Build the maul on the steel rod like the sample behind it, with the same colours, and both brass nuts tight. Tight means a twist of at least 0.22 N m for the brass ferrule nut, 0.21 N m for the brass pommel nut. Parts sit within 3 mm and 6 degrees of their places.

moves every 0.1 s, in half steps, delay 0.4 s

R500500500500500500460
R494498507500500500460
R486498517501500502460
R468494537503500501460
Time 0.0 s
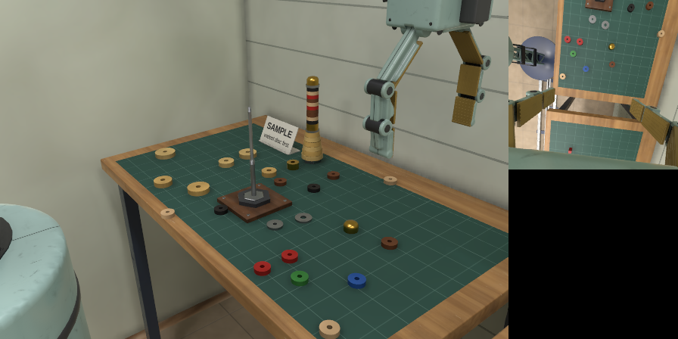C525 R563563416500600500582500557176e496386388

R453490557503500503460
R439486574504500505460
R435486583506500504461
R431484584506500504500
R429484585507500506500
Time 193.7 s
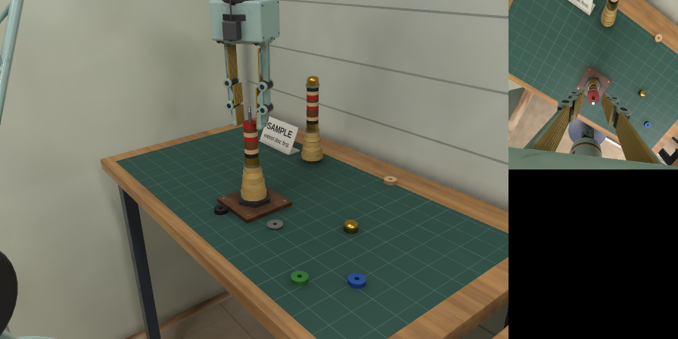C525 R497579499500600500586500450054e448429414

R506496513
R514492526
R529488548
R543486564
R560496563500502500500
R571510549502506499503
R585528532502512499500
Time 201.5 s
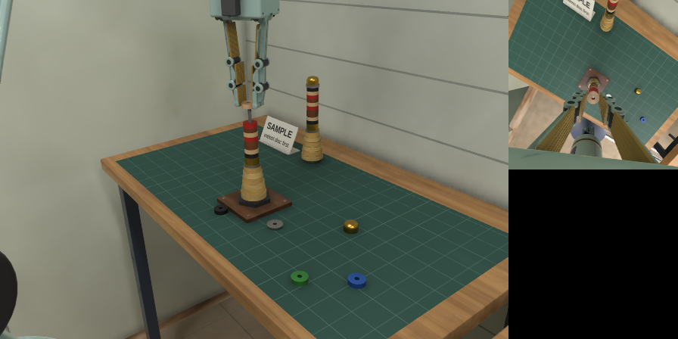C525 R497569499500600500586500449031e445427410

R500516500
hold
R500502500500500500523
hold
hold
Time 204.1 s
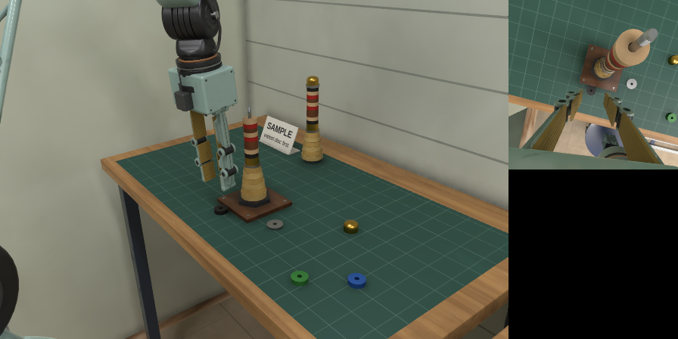C525 R477613489508600505565499424057e443433424

hold
hold
R500510500
R500522500
R501532502
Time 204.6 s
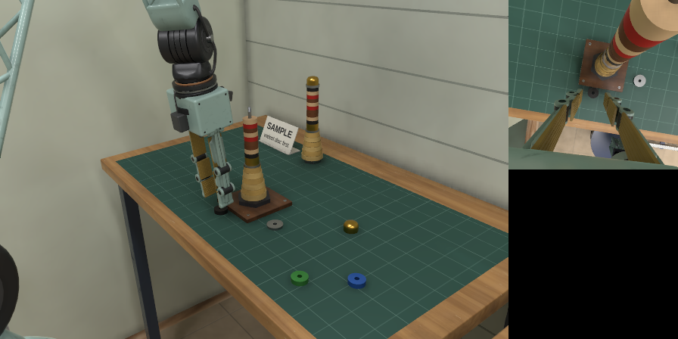C525 R476619490509599506561500421057e444435428

R500532500
R500526500
R500514500502500499500
R500504500
hold
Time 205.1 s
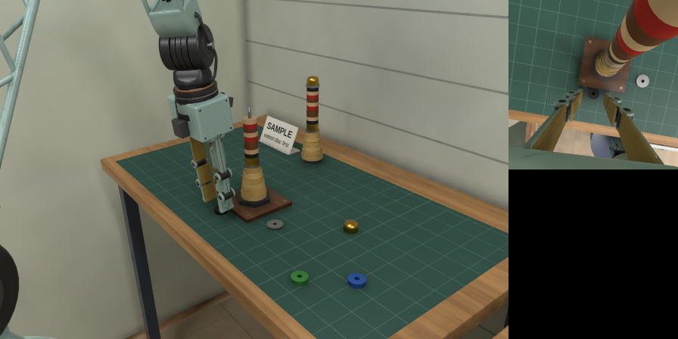C525 R476624490508599506561500421057e446438432

hold
R500500500500500500462
hold
hold
hold
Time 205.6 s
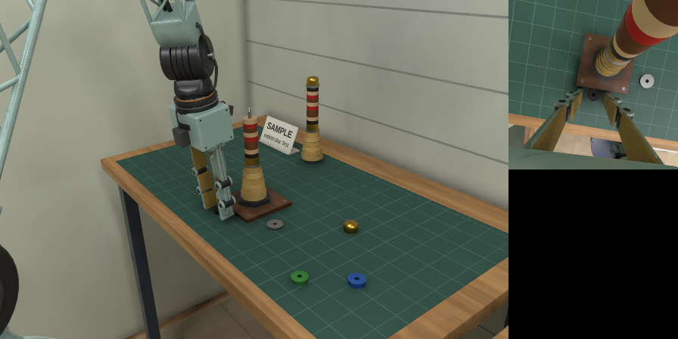C525 R476627490509599507561500421057e447439434

hold
hold
hold
hold
R500486500500498500500
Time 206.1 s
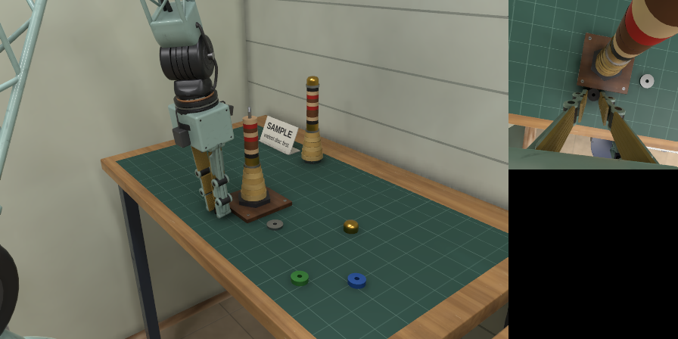C525 R476627490509599507561500421030e447439434

R500468500500496500500
R500440500500492500500
R503418501500488500500
R507398501498486501500
R511392504498486501500
R513390505498486501500
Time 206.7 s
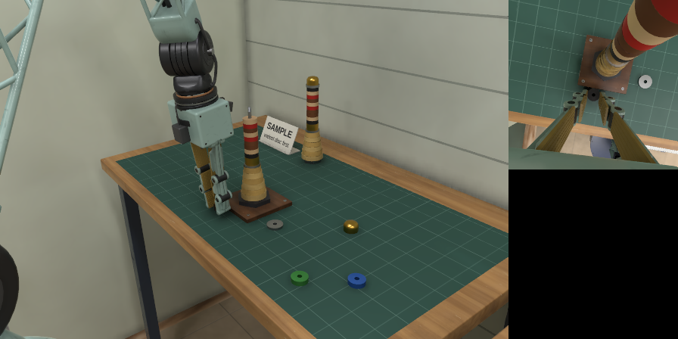C525 R476622490509599507563500422030e445435428

R513390505498484501500
R513390505498484501500
R514392507500484500500
R524400509500484500500
R536414512498484501500
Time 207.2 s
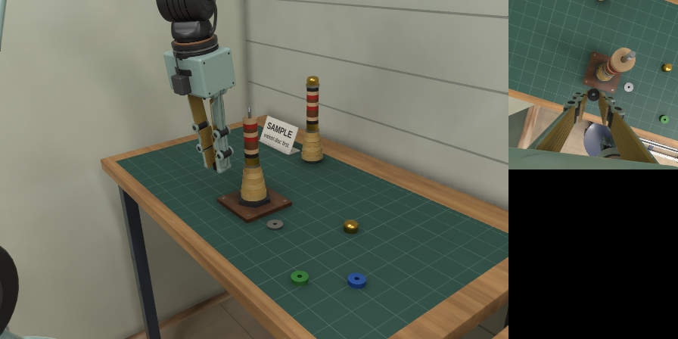C525 R478594490508599508573500431030e437424407

R554444522498484501500
R566474525497486499500
R558496522499490498500
R537504514501494497500
R519506507
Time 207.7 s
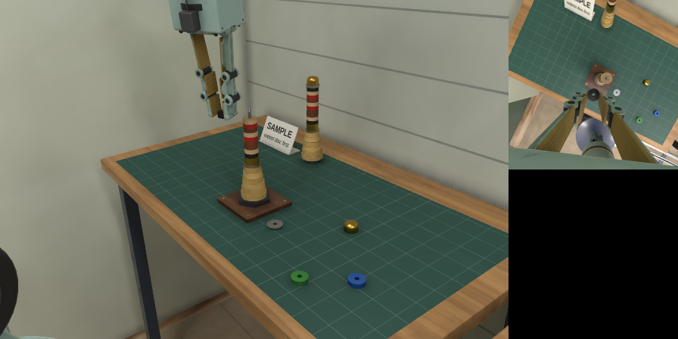C525 R487566494505599510584501445030e435420397

hold
hold
hold
R500502500
R500506500
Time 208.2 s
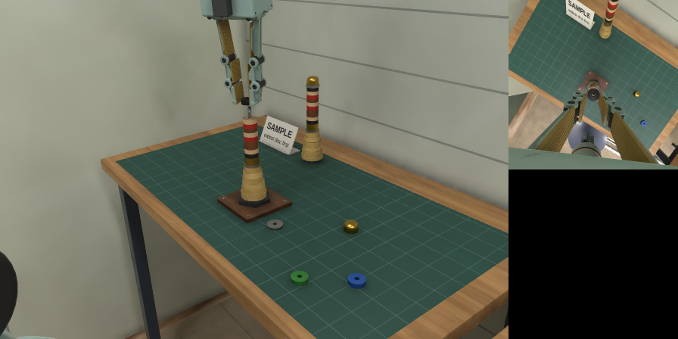C525 R496566497505599509586500450030e440422401

R500510500
R500510500
R500512500
R500514500
R500522500
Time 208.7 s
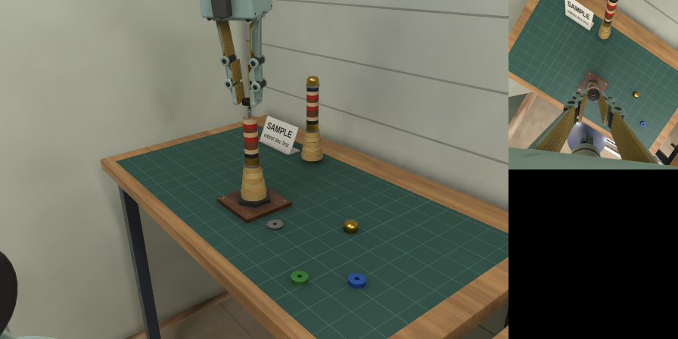C525 R496566497506599509586500449030e440423401

R500528500
R500524500
R500514500
hold
R500502500500500500524
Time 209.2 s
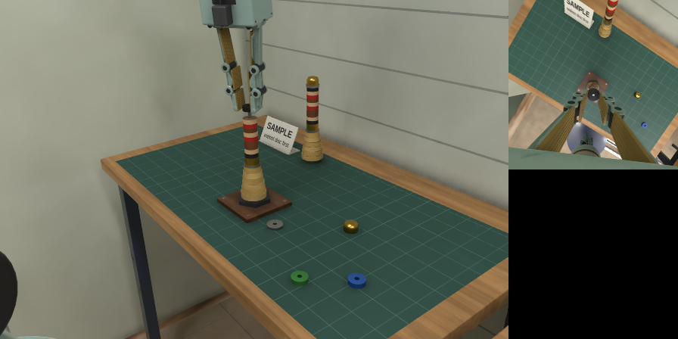C525 R496571497506599509586500449030e441424403

hold
hold
hold
hold
hold
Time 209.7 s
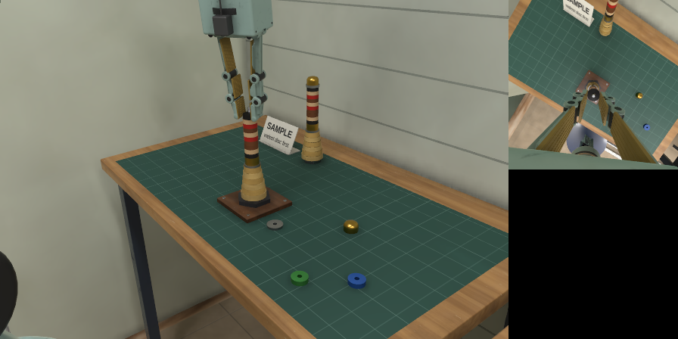C525 R496574497506599509586500449032e442424404

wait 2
R493496490
R485492476
R472486453
R467486438500498500500
R472494438498496501500
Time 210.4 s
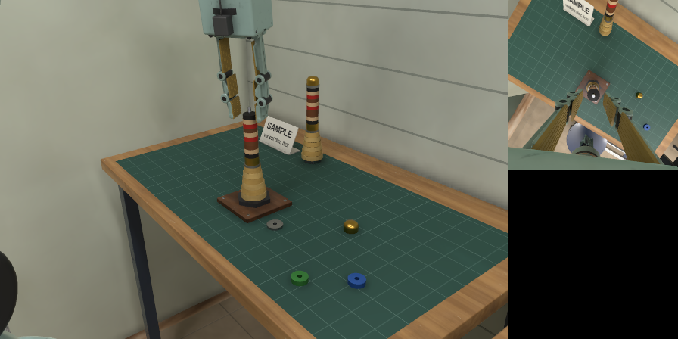C525 R496574497506599509586500449054e441424404

R486510449496492502506
R506536464495486502500
R522556477495482502500
R537578485493478503500
R543588484493474503500
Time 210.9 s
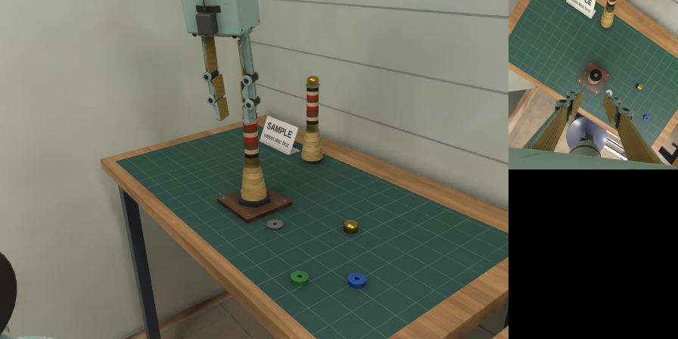C525 R489572483506599510587500451054e435419392

R545592484495472502500
R545592484494472501500
R543590484495472498500
R542590485495474498500
R532580488497478497500
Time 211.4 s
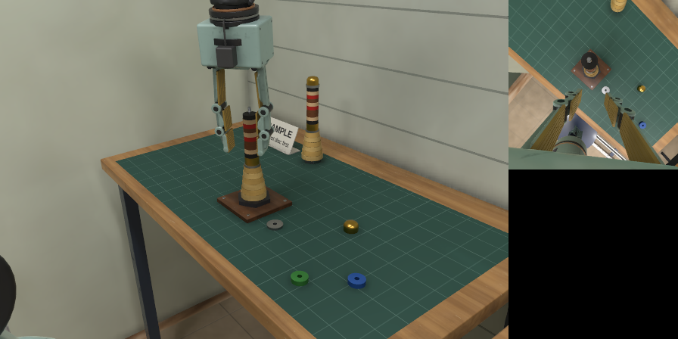C525 R497591477501600506596501471060e449425404

R521566493497480497500
R509544496497486497500
R504528500498492496500
R500512500
hold
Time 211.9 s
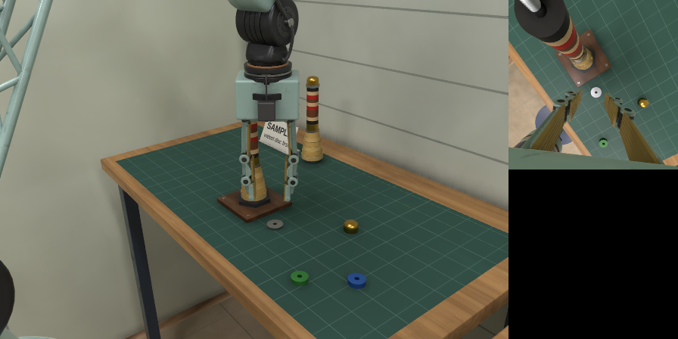C525 R507615473498600501600502495060e465436418

hold
hold
R500510500
R500522500
R500532500
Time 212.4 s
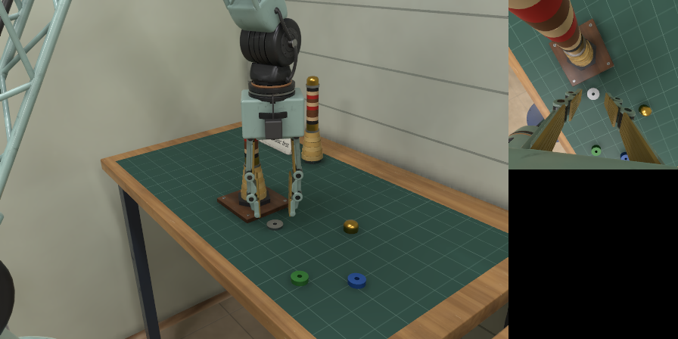C525 R508620473500600500600500501060e467438421

R500532500
R500526500
R500516500
hold
R500502500
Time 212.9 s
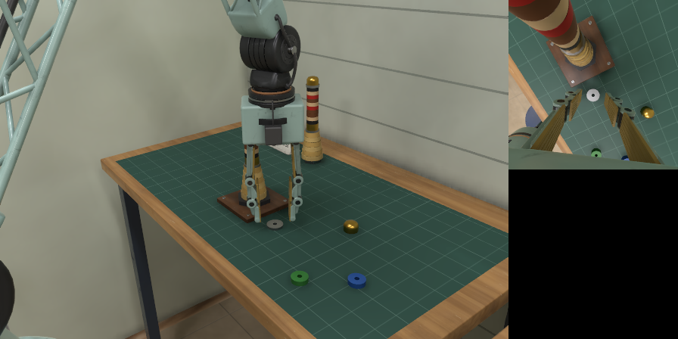C525 R508625473500600500600500501060e470441424

hold
R500500500500500500462
hold
hold
hold
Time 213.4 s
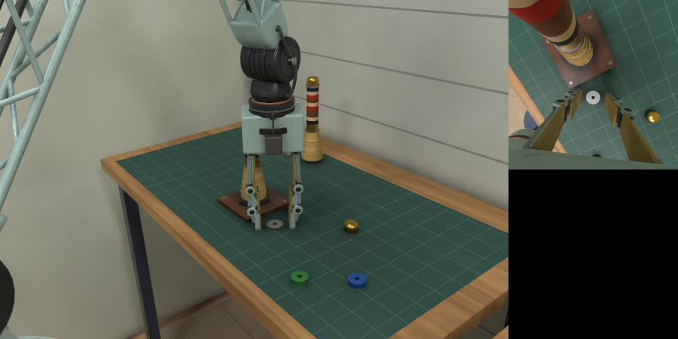C525 R508628473500600500600500501060e470442426

hold
hold
hold
hold
hold
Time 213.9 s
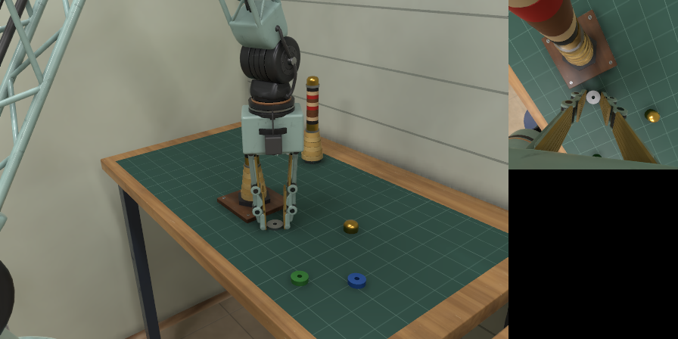C525 R508628473500600500600500501033e470442426

hold
R500490500500502500500
R500474500500504500500
R499450503500508500500
R498430505500512500500
R495414509500516500500
R494406516498518501500
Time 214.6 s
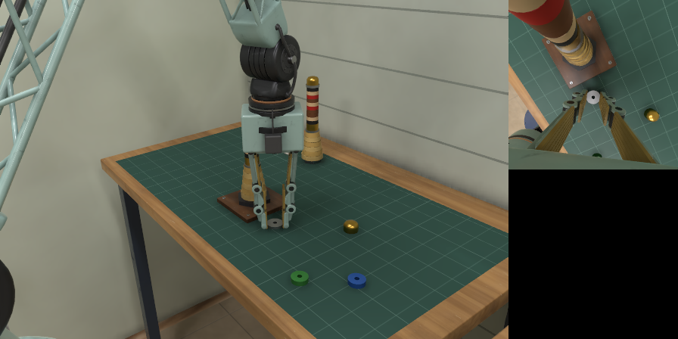C525 R508625473500600500600500499032e469441424

R492402521498520501500
R490402522498520501500
R490400522499518503500
R491400524499518503500
R491402524501520502500
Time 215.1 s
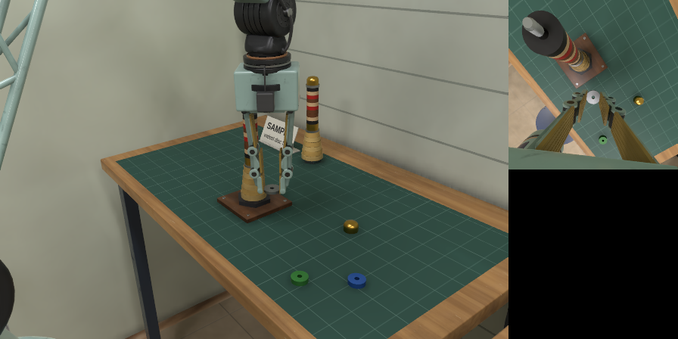C525 R507602476501600500599499483032e457431412

R487406526500520500500
R484418538500520500500
R478436552499520503500
R475466560499518503500
R474490563501516502500
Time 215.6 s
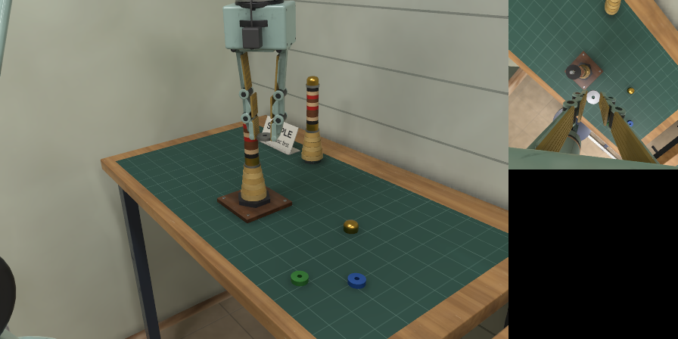C525 R504574483501600500594499465032e447424402

R479502549501512502500
R486504531501506502500
R495504513503502501500
hold
R500500500
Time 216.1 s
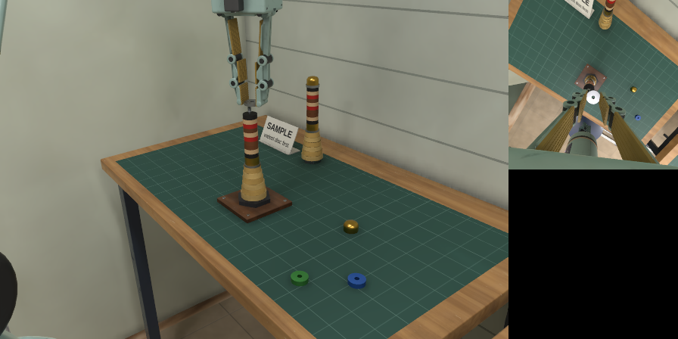C525 R498565497501600499587499451032e444426408

hold
hold
hold
R500504500
R500506500
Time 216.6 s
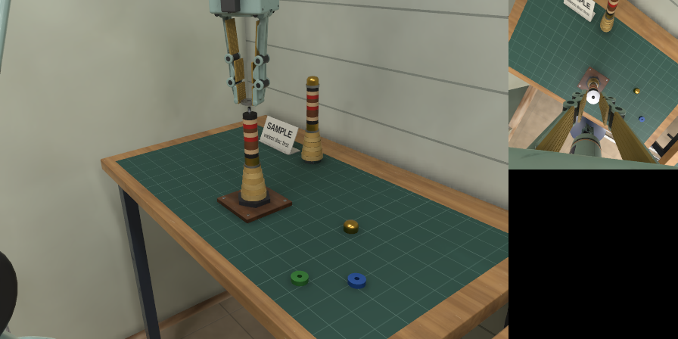C525 R497566499500600500587500450032e445426409

R500510500
R500510500
R500516500
R500518500
R500518500
R499514498
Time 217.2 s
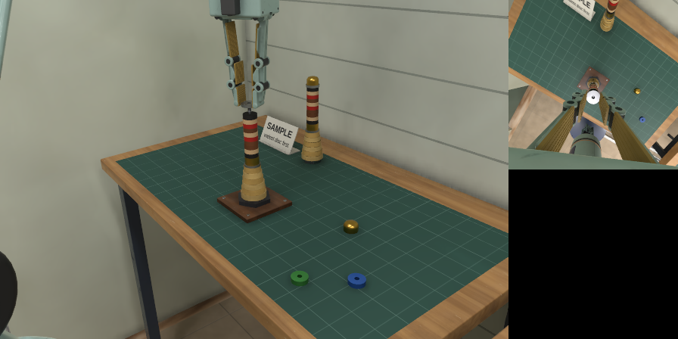C525 R497568499500600500587500450032e445426410

hold
R500502500500500500526
hold
hold
hold
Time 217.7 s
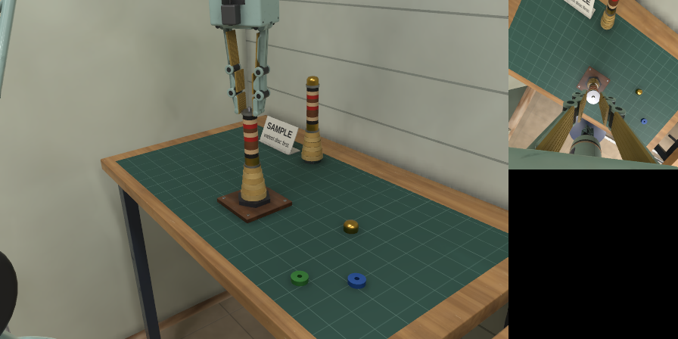C525 R497572499500600500587500450032e446427411

hold
hold
hold
hold
R492496488
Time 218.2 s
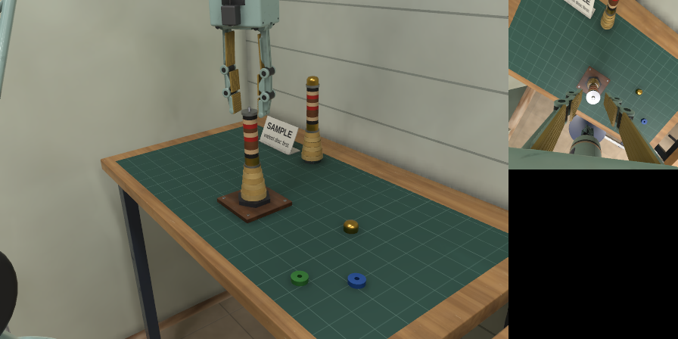C525 R497572499500600500587500450058e446427411

R483492473
R472484449
R465482433
R474488435500494500500
R497504451498486501497
R526524466496478502500
R547536478498470501500
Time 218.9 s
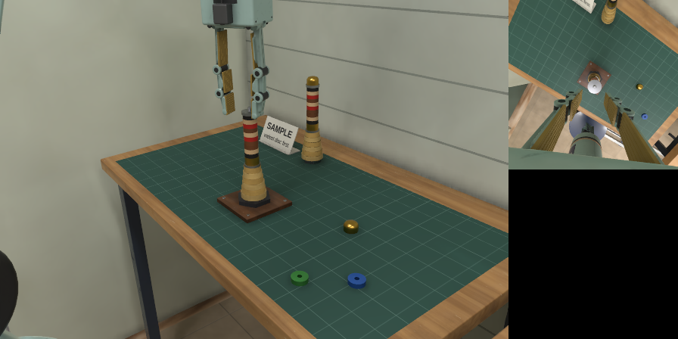C525 R491569489500600500587500450058e440423402

R559544484498464501500
R562546482498462501500
R564546482499462498500
R564546482499462498500
R562546482500462496500
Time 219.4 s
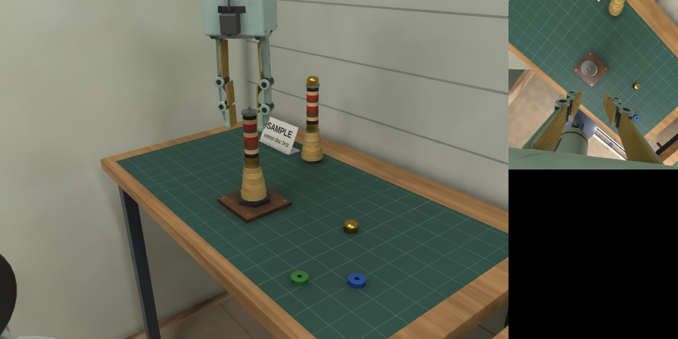C525 R499576479499600501596501472055e445423400

R565548483500464496500
R562546481500464496500
R565548483501462497500
R564548482499462498500
R565548483500462496500
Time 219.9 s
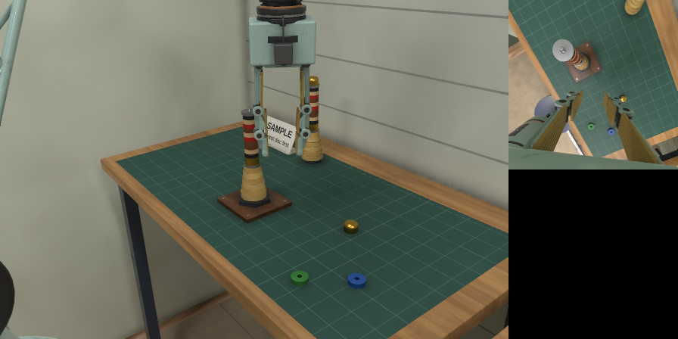C525 R516589475499600500600501508055e458429406

R562546482500462496500
R562546481500462496500
R562548482501462497500
R556550483501464497500
R543550489500466496500
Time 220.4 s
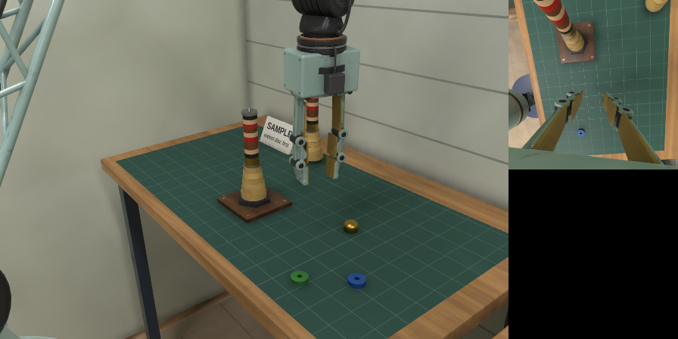C525 R536603469499600500588501547055e473436411

R530548493500470496500
R514536496500480496500
R505522498501488497500
R499508498499494498500
R500504500
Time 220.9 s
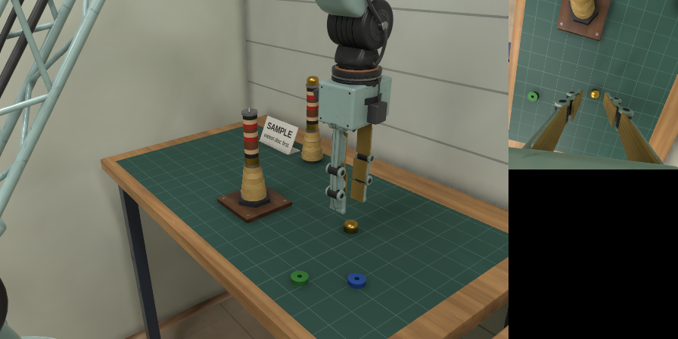C525 R547615466499600500570501571055e487445414

hold
hold
R501512502
R501524502
R501534502
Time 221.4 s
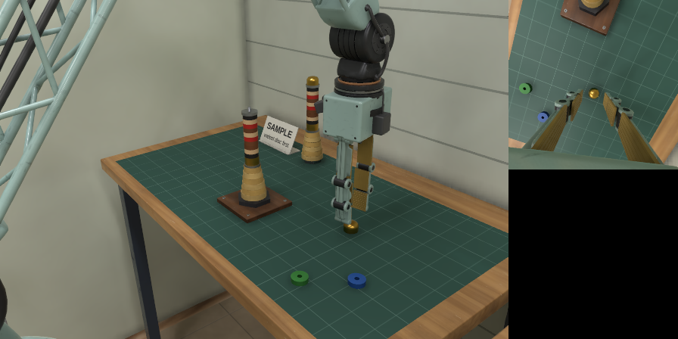C525 R548618466500600500566500575055e488446416

R498534501
R501528502
R500516500
R500504500
hold
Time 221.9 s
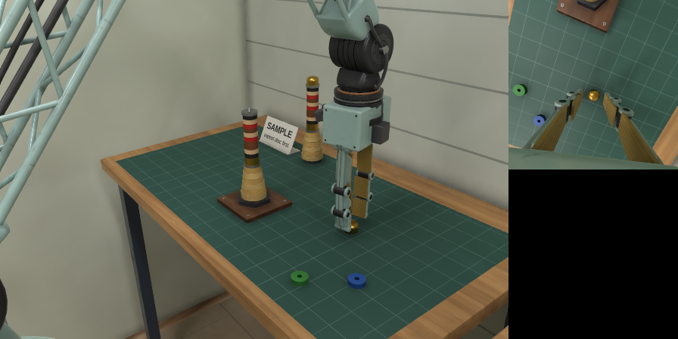C525 R548625466500600500566501575055e491449418

hold
R500500500500500500463
hold
hold
hold
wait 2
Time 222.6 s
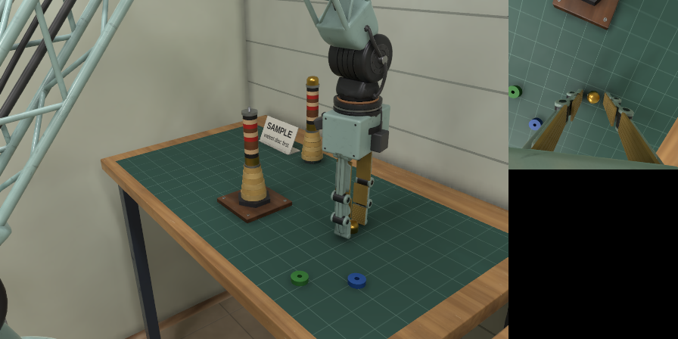C525 R548627466500600500566500575055e492450419

hold
hold
hold
hold
R500492500500496500500
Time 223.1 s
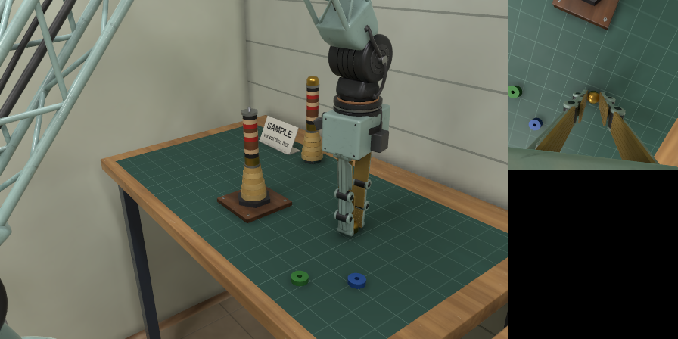C525 R548627466500600500566500575030e492450419

R500480500500492500500
R498460501500486500500
R495444502500478500500
R483434510500470500500
R472430520500466500500
R460430527498464501500
R452430529499464503500
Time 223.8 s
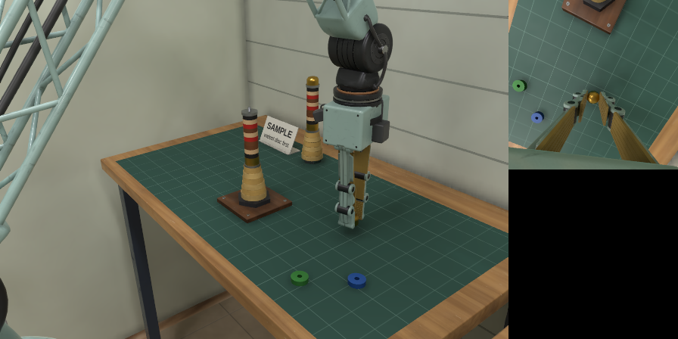C525 R547617467500600500555500584030e488446416

R451432531499464503500
R452432531501464502500
R451432531501464502500
R451432531501464502500
R451434531499464503500
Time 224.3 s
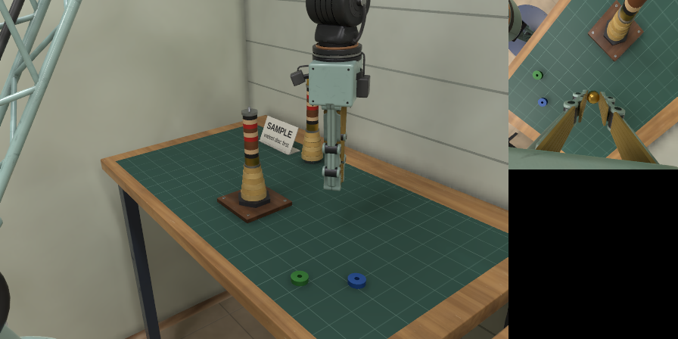C525 R537600473501600500526500597030e473437412

R452432531500464504500
R452432531500464504500
R451432533501464502500
R450438534501464502500
R450442534501464502500
